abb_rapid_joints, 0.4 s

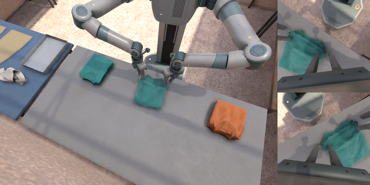R joints 97 31 -117 122 76 -60 -45, 500 -97 49, 8 12 -99, 65 74 14, 39. L joints 91 34 -110 122 76 -66 -52, 499 98 49, 7 -13 -99, -59 79 -14, 39. Torso joints 698. Base. Camera 1010 111 979, -37 -18 -91, -32 95 -6
T_ROB_R: MoveAbsJ [96.8,31.1,-117.3,122.4,76.3,-60.3,-44.8], vmax, fine, tool0;
T_ROB_R: g_MoveTo 39.3;
T_ROB_L: MoveAbsJ [91.1,33.8,-109.8,122.3,75.6,-66.0,-51.8], vmax, fine, tool0;
T_ROB_L: g_MoveTo 39.2;
Set_torso [697.9];
Set_base [0.0,0.0,0.0];

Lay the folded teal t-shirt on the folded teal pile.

T_ROB_R: MoveAbsJ [97.1,30.5,-118.2,122.0,76.3,-59.6,-45.9], vmax, fine, tool0;
T_ROB_L: MoveAbsJ [90.8,33.5,-110.0,122.0,75.5,-65.7,-53.1], vmax, fine, tool0;
